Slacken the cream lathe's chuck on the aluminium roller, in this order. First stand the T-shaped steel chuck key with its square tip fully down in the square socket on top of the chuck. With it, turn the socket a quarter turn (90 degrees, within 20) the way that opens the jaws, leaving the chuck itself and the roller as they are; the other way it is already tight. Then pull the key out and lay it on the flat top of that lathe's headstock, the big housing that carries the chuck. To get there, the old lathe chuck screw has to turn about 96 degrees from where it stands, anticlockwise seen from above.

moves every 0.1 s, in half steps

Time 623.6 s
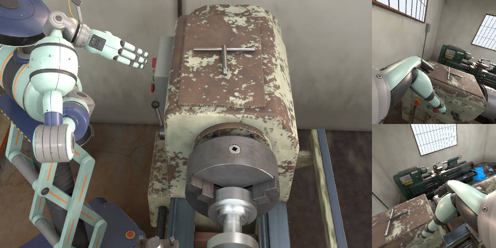C545 R455715542551566555576495435096t515488623i521606624m504606625r487607622e411729460 L424720646548565441417512446096t515512623i521394624m504394625r487393622e345752703

R496500498 L496500498
hold
Ri501500500r500489501
Ri502500500m501500500r500458494
R498498496i502500500m502500500r502437467
Rm502500500r503450448
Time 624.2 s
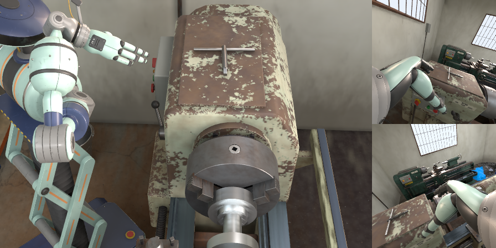C545 R455715542551567555576495435096t515488623i523605624m505606625r488550602e411729460 L424720646548565441417512446096t515512623i521394624m504394625r487393622e345752703

hold
Rr501496479
Rr500499493
Ri501498501r500500495
R513500513496498502500t500504501i500493501m500496500
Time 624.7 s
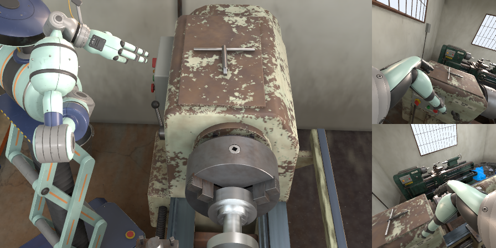C545 R456715542551567555576495435096t515488623i524605625m506606625r490540567e411729460 L424720646548565441417512446096t515512623i521394624m504394625r487393622e345752703

R541504536488494503500t500507501i500490501m500493500r500501498
R561508556484490504500t500510501i500489500m500490500
R570510565482488504500t500510501i500490500m500489500
R574510569480488504500t500510500i500490500m500489500
R576510569480488504500t500511500i500490500m500489500e571430577
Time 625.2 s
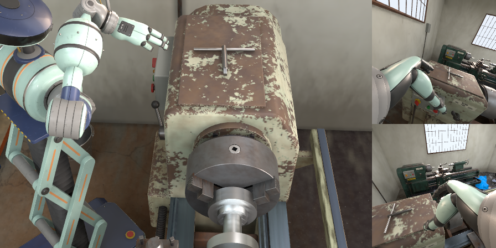C545 R473717558543578546582488444071t515503625i523587626m506590625r490540566e419717469 L424720646548565441417512446096t515512623i521394624m504394625r487393622e345752703

R576510569479486506500t500511500i500489500m500489500e583440582
R576510569479486506500t500511500i500489500m500489500e592452587
R578514570479486506500t500511500i500495500m500489500e588458593
R580516572479486506500t500509500i500495500m500495500e587468595
R580518572477484506500t500503500m500495500e583474598 L498498498
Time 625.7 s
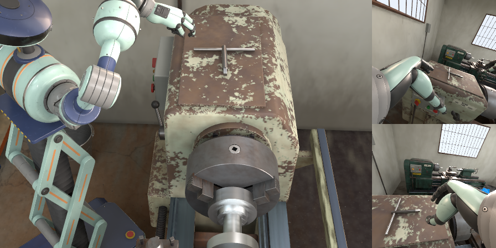C545 R494722577532589533590484459042t515519625i523575626m506576625r490540566e438707488 L424720646548565441417512446096t515512623i521394624m504394625r487393622e345752703

R578522570477484508500t500503500e585484602
R574528565477484508500t500504499i500497499m500496499e583494602
R574534565477484510500t500501500i501500500m500499500e583506604
R572544563477484510500i500501500e574512606
R569554559477482510500t500499500e571522603
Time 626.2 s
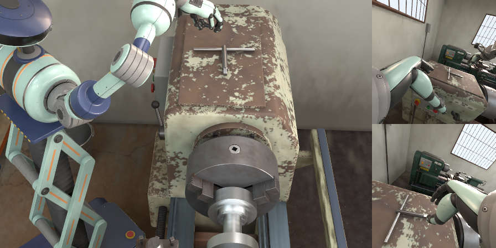C545 R514732595519597516596485476038t515520624i524573625m506573625r490540566e457706509 L424720646548565441417512446096t515512623i521394624m504394625r487393622e345752703

R559560552479482510500e565528595
R550566543481486510500e562536586
R543570534481488508500e553536579
R534572525483488508500e546536571
R526568521485488509500e544542562
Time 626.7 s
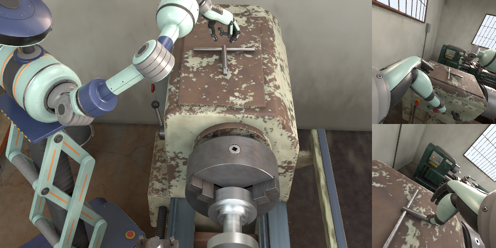C545 R527750606508600499599492491038t515520624i523574625m506573625r490540566e470714525 L424720646548565441417512446096t515512623i521394624m504394625r487393622e345752703

R521564516489490507500e539540556
R517560512489492507500e529534551
R513554507491494505500
R506538505494496503500
R500516500
